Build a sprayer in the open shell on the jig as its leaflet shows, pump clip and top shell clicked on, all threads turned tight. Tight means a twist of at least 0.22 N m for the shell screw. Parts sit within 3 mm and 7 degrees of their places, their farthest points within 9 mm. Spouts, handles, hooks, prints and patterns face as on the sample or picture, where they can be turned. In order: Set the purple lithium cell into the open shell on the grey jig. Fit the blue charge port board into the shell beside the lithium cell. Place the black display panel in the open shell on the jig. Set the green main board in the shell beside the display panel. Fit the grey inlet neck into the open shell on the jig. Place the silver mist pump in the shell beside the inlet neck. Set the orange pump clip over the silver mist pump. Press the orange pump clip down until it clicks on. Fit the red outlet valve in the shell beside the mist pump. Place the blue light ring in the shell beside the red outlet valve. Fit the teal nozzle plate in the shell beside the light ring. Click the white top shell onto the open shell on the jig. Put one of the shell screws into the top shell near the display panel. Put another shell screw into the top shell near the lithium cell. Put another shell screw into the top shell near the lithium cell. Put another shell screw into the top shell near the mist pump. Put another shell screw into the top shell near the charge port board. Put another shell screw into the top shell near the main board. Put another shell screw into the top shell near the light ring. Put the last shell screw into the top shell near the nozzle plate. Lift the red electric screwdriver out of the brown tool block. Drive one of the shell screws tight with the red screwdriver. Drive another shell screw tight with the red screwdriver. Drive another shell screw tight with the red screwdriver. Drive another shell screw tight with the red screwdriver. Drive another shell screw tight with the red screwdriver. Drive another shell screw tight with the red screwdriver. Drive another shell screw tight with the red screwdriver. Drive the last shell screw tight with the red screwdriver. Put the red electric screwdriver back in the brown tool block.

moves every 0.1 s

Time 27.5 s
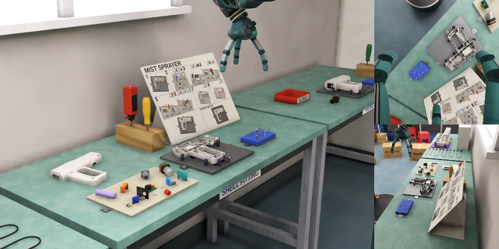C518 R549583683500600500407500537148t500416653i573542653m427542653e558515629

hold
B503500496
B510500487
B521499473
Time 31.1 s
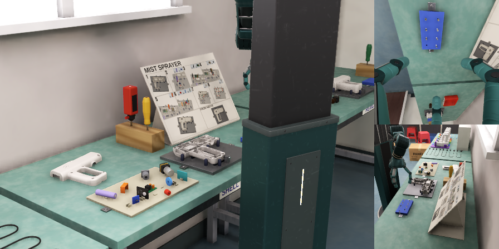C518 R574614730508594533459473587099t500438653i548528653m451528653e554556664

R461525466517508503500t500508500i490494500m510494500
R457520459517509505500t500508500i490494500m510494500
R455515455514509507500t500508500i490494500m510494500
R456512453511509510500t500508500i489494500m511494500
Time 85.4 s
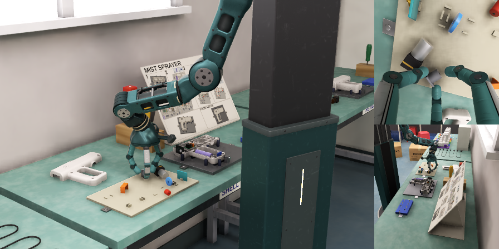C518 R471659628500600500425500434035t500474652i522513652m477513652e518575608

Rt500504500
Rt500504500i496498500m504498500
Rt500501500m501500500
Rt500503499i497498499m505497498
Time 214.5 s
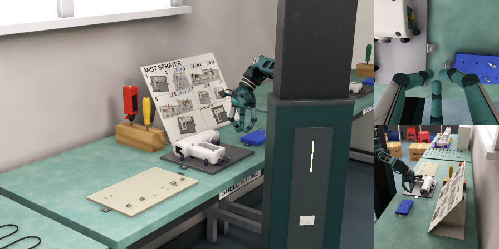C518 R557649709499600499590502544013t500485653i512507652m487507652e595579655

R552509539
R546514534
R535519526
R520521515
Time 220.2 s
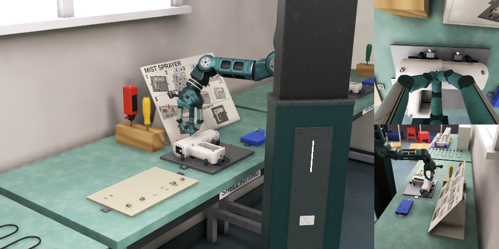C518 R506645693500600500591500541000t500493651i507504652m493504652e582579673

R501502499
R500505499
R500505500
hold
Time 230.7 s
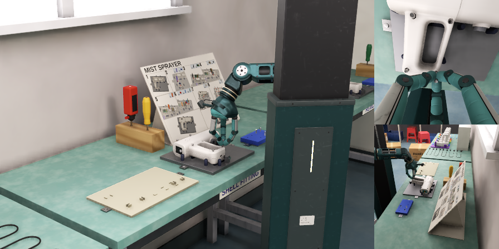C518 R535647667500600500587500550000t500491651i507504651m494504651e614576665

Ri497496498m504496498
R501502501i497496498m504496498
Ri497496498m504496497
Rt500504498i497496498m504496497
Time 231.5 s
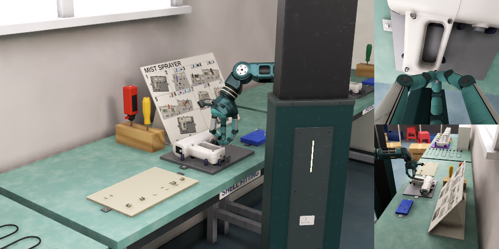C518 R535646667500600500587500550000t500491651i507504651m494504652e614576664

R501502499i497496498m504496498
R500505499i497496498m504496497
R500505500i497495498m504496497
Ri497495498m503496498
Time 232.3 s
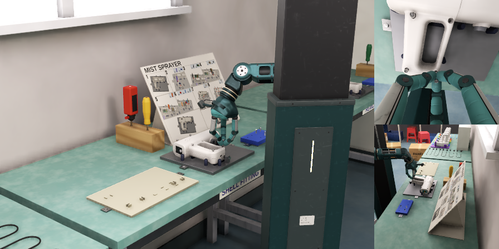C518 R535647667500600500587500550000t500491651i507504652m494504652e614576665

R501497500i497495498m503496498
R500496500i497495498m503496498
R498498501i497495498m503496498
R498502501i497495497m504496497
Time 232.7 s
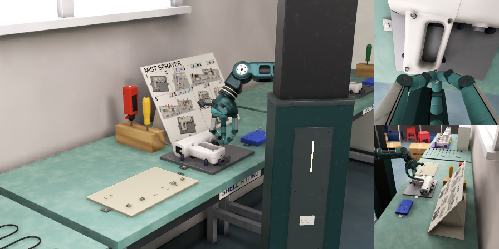C518 R535646667500600500587500550000t500491651i507504652m493504652e614576664

R499505501i497495497m504496497
Ri497495497m504496497
R500502500i497495498m503496498
Ri497495498m503496498
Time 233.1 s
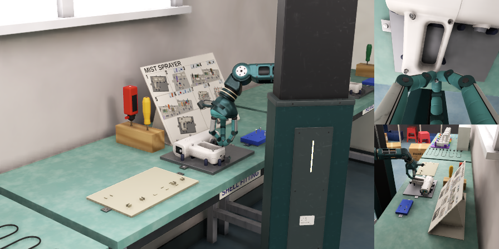C518 R535648668500600500587500550000t500491651i507504652m494504652e614576664

Rt500504498i497495498m503496498
Ri497496498m503496498
Rt500502499i499498499m501498499
Rt500499500i501500500m499500500
hold
Rt500498500i501501500m499501500
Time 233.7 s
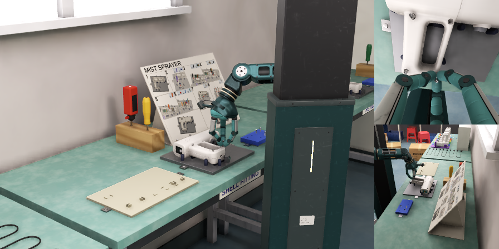C518 R535648668500600500587500550002t500490652i508505652m492504652e614576665

Rt500498500i502501500m498501500
Rt500497500i503502500m497502500
Ri503502500m496502500
Ri503502500
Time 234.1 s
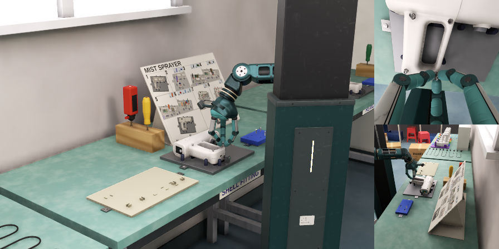C518 R535648668500600500587500550008t500487652i511506652m490506652e614576665

Rt500498501
hold
R500497500
R500492501m499501500
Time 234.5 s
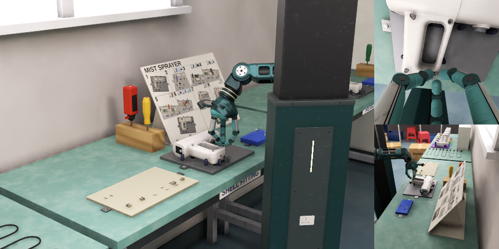C518 R535647668500600500587500550012t500485652i513507652m488507652e614576664

R505489509
R511489520
R520494534
R526501546
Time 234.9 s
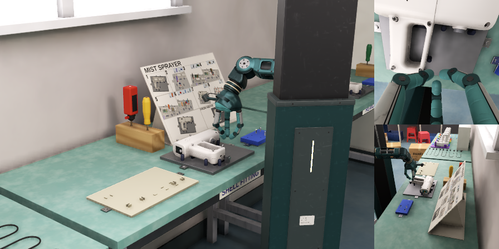C518 R540644678500600500587501550013t500485652i513507652m487507652e614576659

R530506552
R530507554
R531507555
R531507555
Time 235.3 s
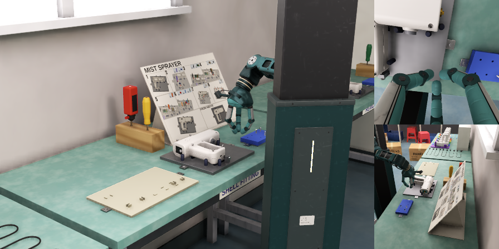C518 R552646700499600500587501550013t500485652i513507652m487507652e601577651

R531508555
R531508555
R532508555
R531508555
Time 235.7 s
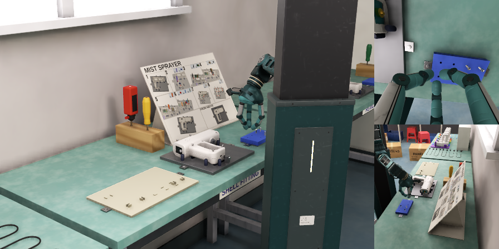C518 R564650722499600500587501550013t500485652i513507652m487507652e591580664

R527513547
R521518537
R513520521
R505517509
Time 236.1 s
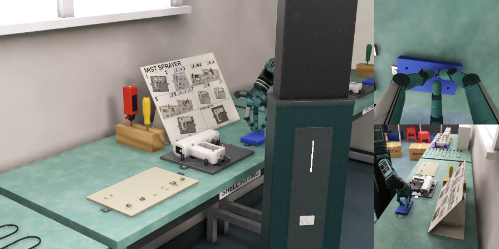C518 R571657735499600500587501550013t500485652i513507652m487507652e589579681

R501512501
hold
hold
hold
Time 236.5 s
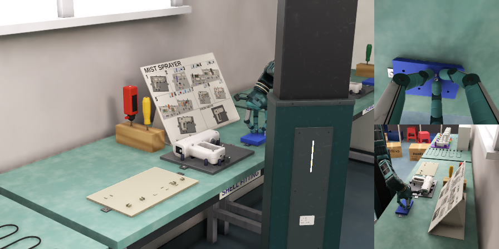C518 R572659735500600500587500550013t500485652i513507652m487507652e589579682

Rt500501500
Rt500505500i497498500m504498500
hold
Rt500505500i496498500m504498500
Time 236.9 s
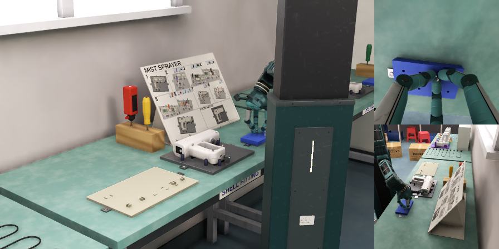C518 R572659735500600500587500550006t500490653i510506652m490506652e589579682

Rt500505500i496498500m504498500
Rt500505500i496498500m504498500
Rt500502498i497498498m503498498
Rt500504496i494496495m507496495
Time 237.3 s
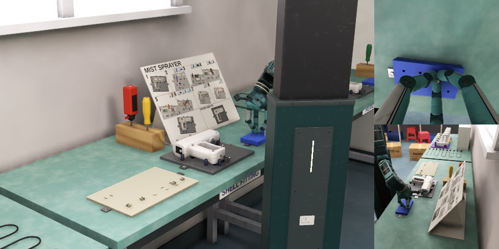C518 R571659735500600500587500550001t500493652i508505652m492505652e589579682

Rt500504497
Rt500505498i494497497
hold
R500496500m506497497
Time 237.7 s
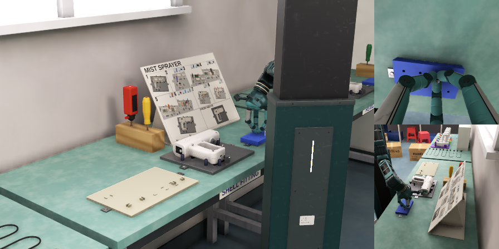C518 R571659735500600500587500550000t500494652i508504651m493504651e589579682

R500492500
R500485500
R500480500
R500483500
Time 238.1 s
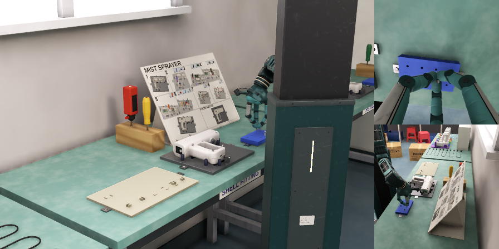C518 R571652736500600500587500550000t500494652i508504652m492504652e589579680

hold
hold
hold
hold
hold
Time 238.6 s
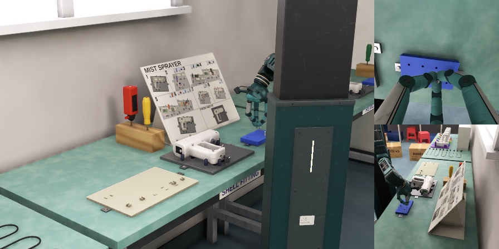C518 R571651735500600500587500550000t500494652i508504652m492504652e590579680

R495491496
R488484489500501500500
R474484476
R462490465500502500500
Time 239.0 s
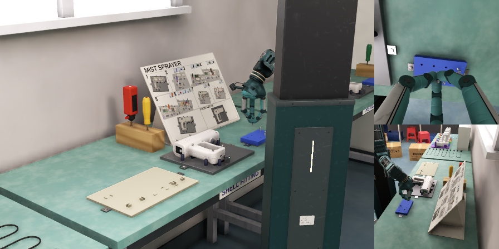C518 R564646729500600500587500549000t500494652i508504652m492504652e589580674

R453494458500502500500
R452495457500503500500
R451495457
R451495457500503501500
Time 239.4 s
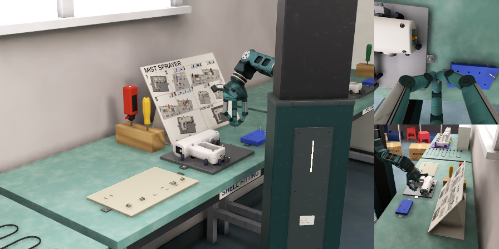C518 R545644711501600501589499546000t500494652i508504652m493504652e593580663

R451495457499503501500
R452495457499503501500
R452496457500503501500
R453497459
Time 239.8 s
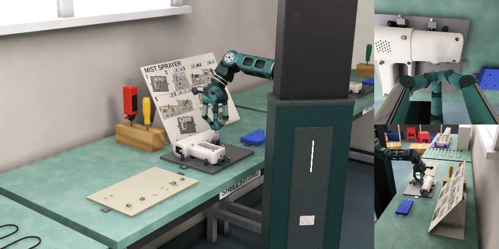C518 R526642693501600501591498542000t500494652i508504652m492504652e597579664

R462504467
R473510477499501502500
R486513488i493497497m507497497
R494511496500501501500
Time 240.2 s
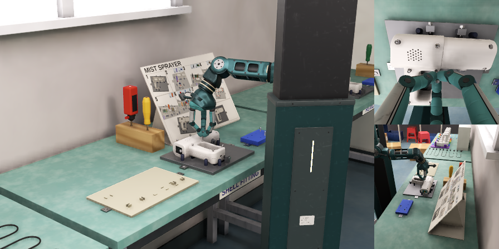C518 R517646684500600500591500541000t500494652i507504652m493504652e594580667

R499508500
R500505501t500504498i493498496m507497496
R500503501i493498496m507497496
R500503500i493498496m507497496
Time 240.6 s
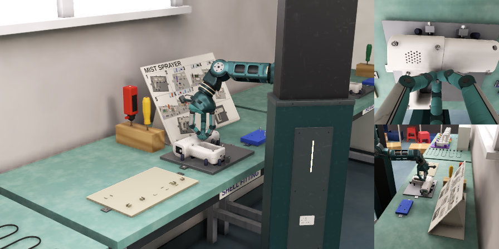C518 R517648684500600500591500541000t500494652i507504652m493504652e594580667

R500502500i493498497m507497497
Ri493498497m507497497
Ri493498497m507497497
Ri493498496m507497496
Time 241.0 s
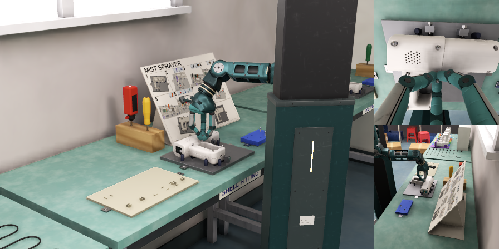C518 R517648684500600500591500541000t500494652i507504652m493504652e594580667

Rt500503499i495498497m505498497
Rt500501500i498499499m502499499
Rt500499500i501500500m499500500
Rt500498500i501501500m499501500
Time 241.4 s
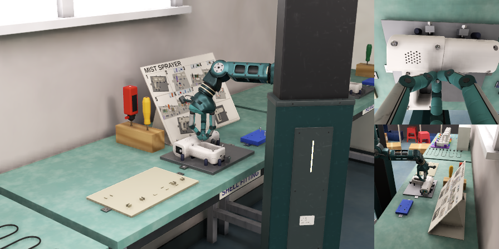C518 R517648684500600500591500541001t500493652i508505652m492505652e594580667

Rt500498500i502501500m498501500
Rt500497500i502501500m498501500
Rt500494500i505503500m496502500
Rt500492501i506503501
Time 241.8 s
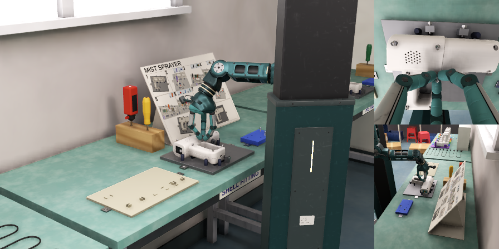C518 R517648684500600500591500541007t500490651i511506651m489507652e594580667

Rt500492501i506503501
Rt500493501i505503501
Rt500495501i504502501
R500497500t500498501i501501501m501499500
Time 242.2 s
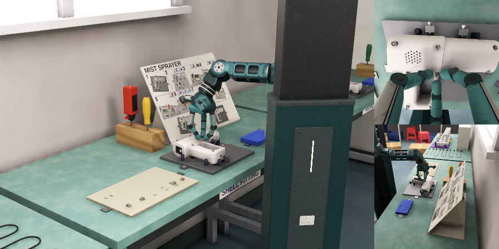C518 R517648684500600500591500541015t500484651i514508652m487507652e594580667

R502492502t500503499i496497498m506497497
R511489508t500506498i493496497m507496496
R523490516
R537496524t500497502i503502502m496502502
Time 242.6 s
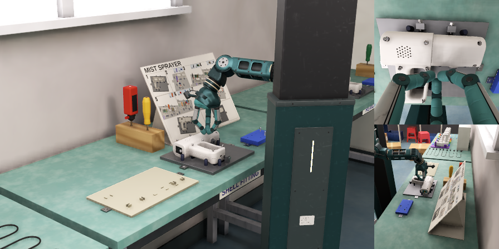C518 R523644689500600500591500541003t500488650i509505650m493504649e596579666

R546502531t500499501i501500501m499501501
R550506534t500498502i503502503m495503503
R551507535
R551507535i501501501
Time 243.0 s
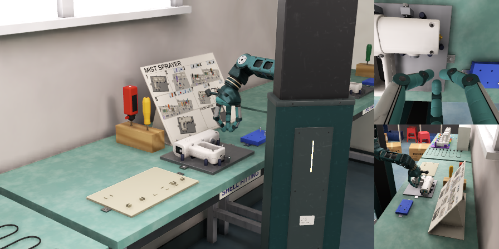C518 R543646703499600500591501541012t500486653i513507653m488507652e599579658

R551507536
R551507536
R552507536
R552508536
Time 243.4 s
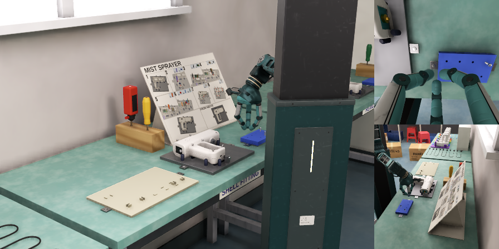C518 R563649718499600500591501541012t500486653i513507652m488507652e592579660

R550510535
R542515529
R532519522
R518520512
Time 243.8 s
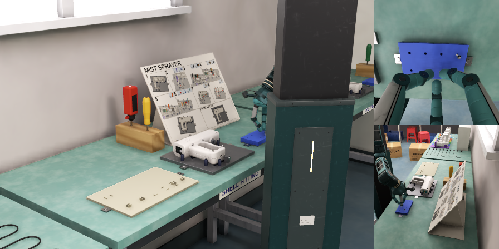C518 R579655729499600500591501541012t500486653i513507652m488507652e590580671

R506516505
R500510501
hold
hold
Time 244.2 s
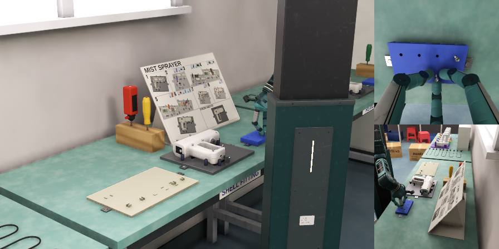C518 R579659729500600500591500541012t500486653i513507652m488507652e590580674

hold
Rt500505500i496498500m504498500
hold
Rt500506500i496497500m504497500
Rt500505500i495497500m505497500
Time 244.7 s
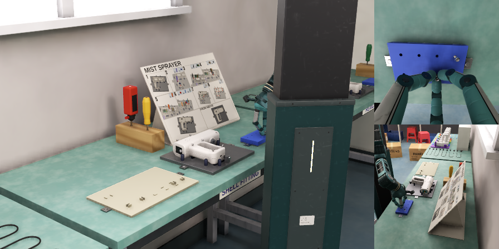C518 R579659729500600500591500541004t500490653i510506653m491505653e590580674

Rt500501499i498499499m502499499
Rt500503497i495497496m505497496
Rt500505496i494496495m506496495
Rt500504498
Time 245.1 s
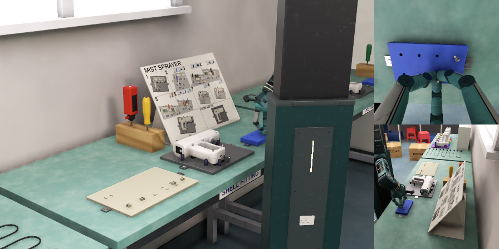C518 R579659729500600500591500541000t500493651i507504652m493504651e590580674

Ri495497497m505497497
hold
R500497500
R500493500
